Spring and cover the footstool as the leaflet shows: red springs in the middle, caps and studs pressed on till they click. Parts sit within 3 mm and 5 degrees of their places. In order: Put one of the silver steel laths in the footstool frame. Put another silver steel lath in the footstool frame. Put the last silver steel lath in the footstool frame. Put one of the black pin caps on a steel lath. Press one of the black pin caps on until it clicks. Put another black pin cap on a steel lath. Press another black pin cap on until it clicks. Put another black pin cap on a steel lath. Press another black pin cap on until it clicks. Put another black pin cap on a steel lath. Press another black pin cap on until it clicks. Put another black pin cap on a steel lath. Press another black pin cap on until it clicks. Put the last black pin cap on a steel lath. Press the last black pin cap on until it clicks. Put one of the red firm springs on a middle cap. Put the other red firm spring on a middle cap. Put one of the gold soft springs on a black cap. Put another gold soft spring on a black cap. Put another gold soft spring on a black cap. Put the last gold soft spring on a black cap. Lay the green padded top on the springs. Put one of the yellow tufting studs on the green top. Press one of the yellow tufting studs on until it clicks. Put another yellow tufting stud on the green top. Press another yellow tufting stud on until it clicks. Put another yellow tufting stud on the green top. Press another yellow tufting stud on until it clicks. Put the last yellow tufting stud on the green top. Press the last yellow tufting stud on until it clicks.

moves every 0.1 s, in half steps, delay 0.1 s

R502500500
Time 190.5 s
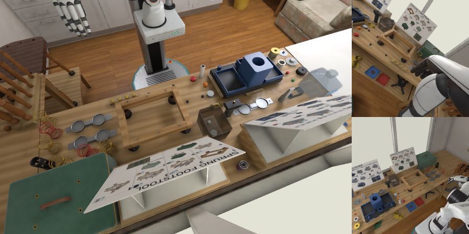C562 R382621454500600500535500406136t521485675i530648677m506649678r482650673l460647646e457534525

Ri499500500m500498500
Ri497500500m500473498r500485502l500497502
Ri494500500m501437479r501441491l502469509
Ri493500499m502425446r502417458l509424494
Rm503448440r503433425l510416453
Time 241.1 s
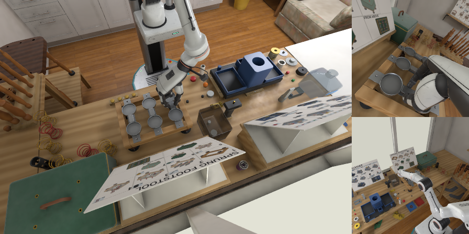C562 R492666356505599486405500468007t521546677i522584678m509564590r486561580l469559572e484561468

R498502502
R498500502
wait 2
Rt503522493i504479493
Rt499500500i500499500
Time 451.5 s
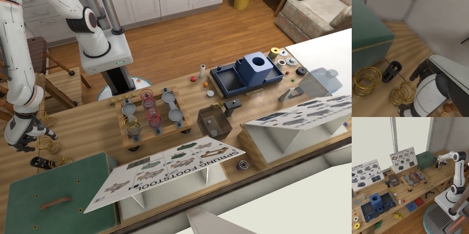C562 R341674310498600499417498444051t521516677i521616678m509562606r486557594l469556584e373547414

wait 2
Rt500505500i500495500
hold
Rt500505500i500495500
Rt500504500i500494500
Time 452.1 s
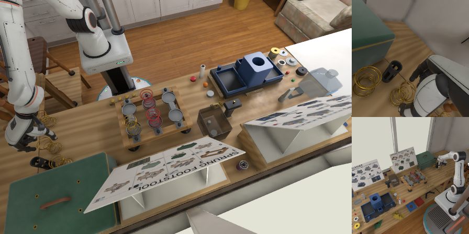C562 R341674310498600499417498444046t521520677i521612678m509562606r486557594l469556584e373547414

Rt500504500i500494500
Rt500504500i500494500
Rt500504500i500493500
Rt500505500i500493500
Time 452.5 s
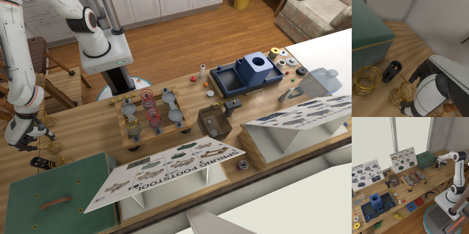C562 R341674310498600499417498444038t521525677i521606679m509562606r486557594l469556584e373547414

Rt500502500i500497499
Rt500506499i500494498m500500498r500500498l501500499
Rt501510499i501490498m500499495r500500496l501501496
Rr500500496
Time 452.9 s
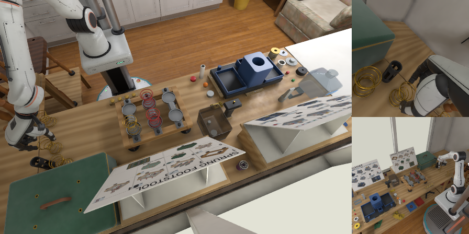C562 R341674310498600499417498444036t521525677i521603678m509562605r486557593l470556584e373547414

R500490502m500500495r500500496l501501496
R500476502m500500495r500500496l501501497
R515462507t500510498m500500496r500500496l501501497
R539454519m500500496r499501496l500501497
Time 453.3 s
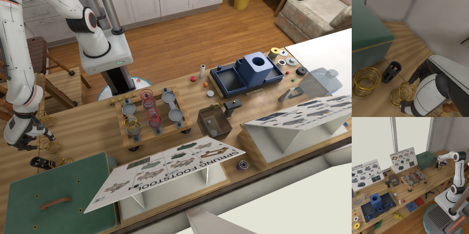C562 R341672310498600499417497444035t522526677i521603678m509562598r486557588l470557579e373546415

R565454529m500500496r499501496l500500497
R586458539t500509499m500500496r500501496l500501497
R595466543m500501496r500501496l500501497
R599470544502500500500
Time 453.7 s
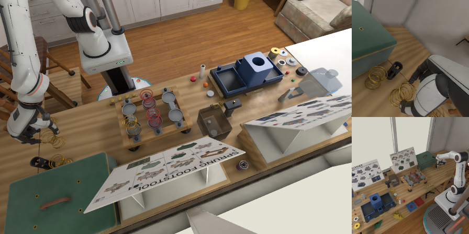C562 R354663315498600498417497445034t521526676i521603678m509561593r486558583l470558575e377542425

R597472544m500502498r499502498
R601472544
R599476544
R599476544
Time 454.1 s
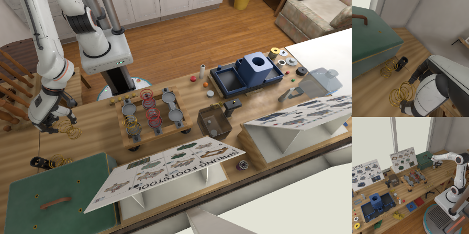C562 R373657324496600497417496445036t521526677i521603678m509563590r486560580l469559573e382538434

R597476544
R601474544
R599474542
R599474542
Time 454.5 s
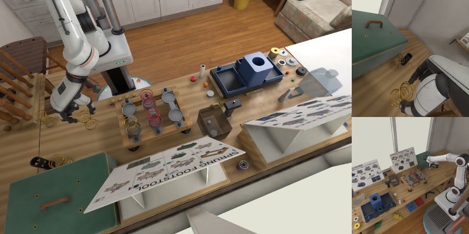C562 R397651334497600497417496445036t521526677i521603678m509564589r486560580l469559573e386537439

R599476544502500498500
R599478544
R597482542
R593486541
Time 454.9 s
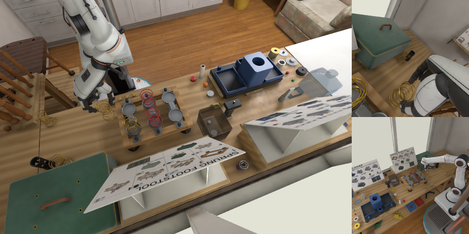C562 R419645344497600497417496445036t521526677i521603678m509564589r486560580l469559573e390537441

R580496536
R560506525
R535510516
R513506507
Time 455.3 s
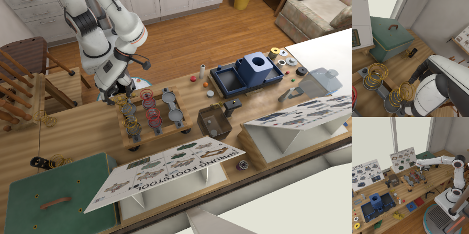C562 R436644351497600498416496445036t521526677i521603678m509564589r486560580l469559573e397539440

hold
hold
hold
R498504502
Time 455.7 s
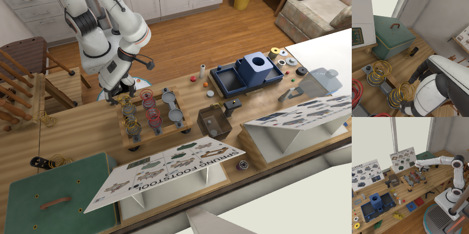C562 R439645352497600498417497445036t521526677i521603678m509564589r486560580l469559573e397539440

R498508500
R498508500
R498508502
R498508502
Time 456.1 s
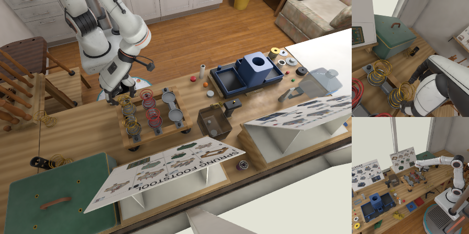C562 R439647352497600499417497445036t521526677i521603678m509564589r486560580l469559573e398540439

R498508502
R498508502
R498508502
hold
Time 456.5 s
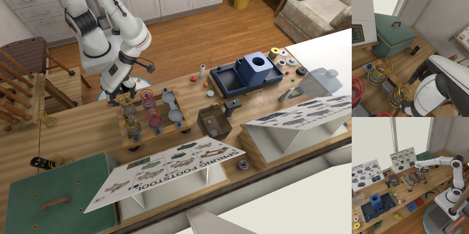C562 R439649352497600499417497445036t521526677i521603678m509564589r486560580l469559573e399540439

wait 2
Rt501505499i501495499
Rt500501500i500499500
Rt500499500i500501500
Rt500498500i500502500
Rt500498500i500502500
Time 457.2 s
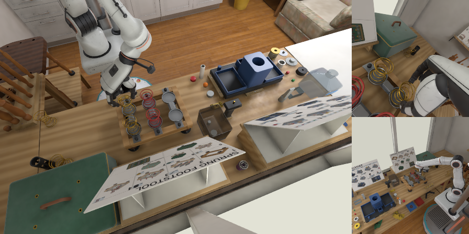C562 R439650352497600499417497445038t521525677i521604678m509564589r486560580l469559573e399540439

Rt500497500i500502500
Rt500493500i500509500m500499506r500500504l500499502
Rt500493500i500510500m500498510r500498505l501497508
Rm500498511r501496506l500499506
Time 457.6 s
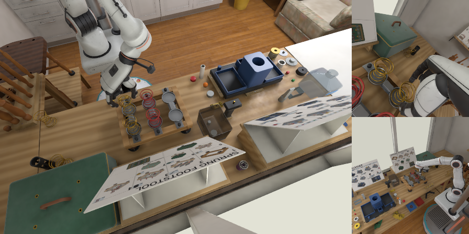C562 R439650352498600499417497445046t521519677i521611678m509563593r486560582l469558574e399540439

Rm500500508r500498507l500499503
Rm500500505r500500506l500500502
Rm500500503r500501505l501500502
Rt500501500r500500503l501500502
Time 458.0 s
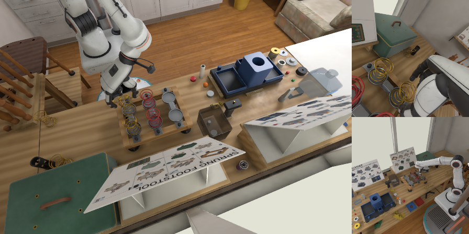C562 R439650352498600499417497445051t521516677i521616678m509562603r486557590l469557580e399540439

Rr500500503l501500502
Rl500500502
Rm500500501l500500502
R498486502l500499502
R498462500l501499501
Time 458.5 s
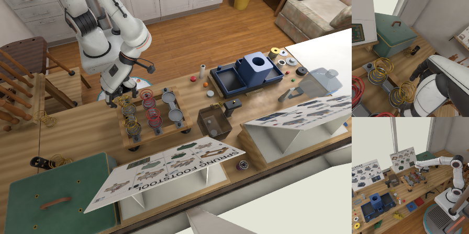C562 R439650352497600499417497445050t521517677i521616678m509561605r486557594l469556584e399540439

R488444491l501499501
R470444479500496500500
R449460460500494500500
R430486446500494500500
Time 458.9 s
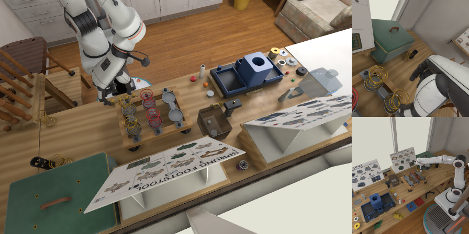C562 R435639349498600498418497443050t521517677i521616678m509561606r486557594l470555585e395538441

R419506437500492500500
R414518434500492500500
R416524435498494500500
R418528435498494500500
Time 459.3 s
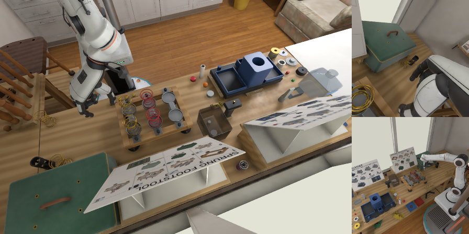C562 R417641334498600500421498439050t521517677i521616678m509561606r486557594l470555585e390538440

R419530437498492500500
R419530437496492501500
R417532437496492501500
R419530437496494499500
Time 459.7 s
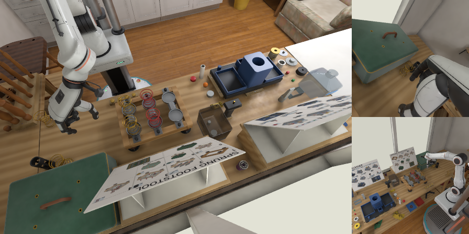C562 R400647320499600500425499434050t521517677i521616678m509561606r486557594l470555585e388539433

R417530437496494499500
R419530437496492501500
R419532437496492501500
R419534437498494502500
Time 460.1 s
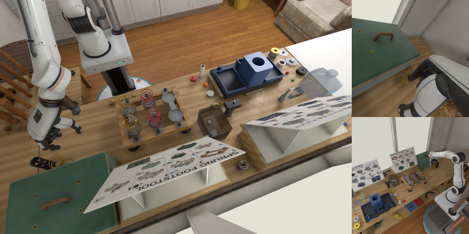C562 R382654305499600500429499430050t521517677i521616678m509561606r486557594l470555585e384542424

R425536441498494502500
R432538444496494499500
R440538454496494499500
R458536468496496501500
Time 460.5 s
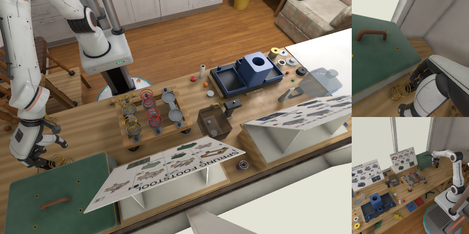C562 R366663292500600500432500426050t521517677i521616678m509561606r486557594l470555585e380549412

R475528482496498501500
hold
R500500500
hold
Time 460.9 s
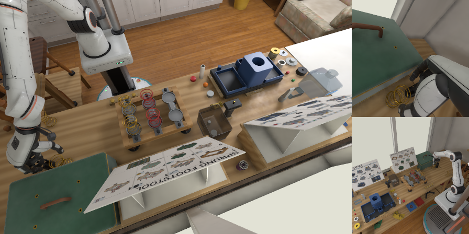C562 R361667289500600499434499425050t521517677i521616678m509561606r486557594l470555585e377552407

hold
hold
hold
R502500502
hold
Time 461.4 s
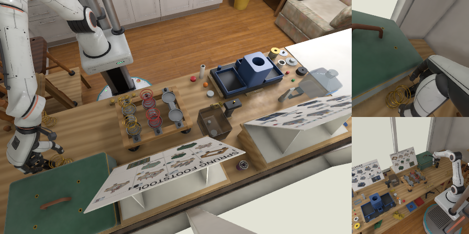C562 R361667289499600499434499425050t521517677i521616678m509561606r486557594l470555585e377552407

hold
hold
R505510503500498502500
R507520506
R505524505
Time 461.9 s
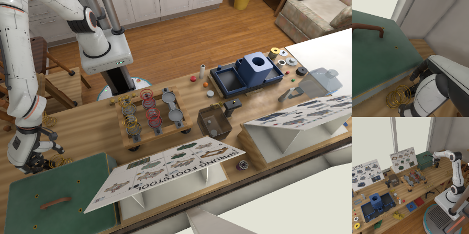C562 R362668289499600499434498425050t521517677i521616678m509561606r486557594l470555585e378552407

R502520502
R502516502
R502510502
R500504502
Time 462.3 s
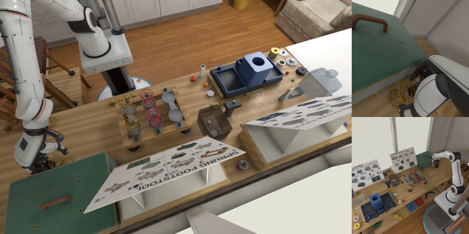C562 R363673289498600499434498425050t521517677i521616678m509561606r486557594l470555585e378554405

hold
hold
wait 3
R500496502
hold
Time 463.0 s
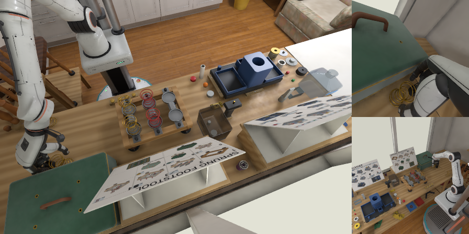C562 R363674289498600499434498425050t521517677i521616678m509561606r486557594l470555585e378554405

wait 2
Rt500505500i500495500
hold
Rt500505500i500495500
Rt500504500i500495500
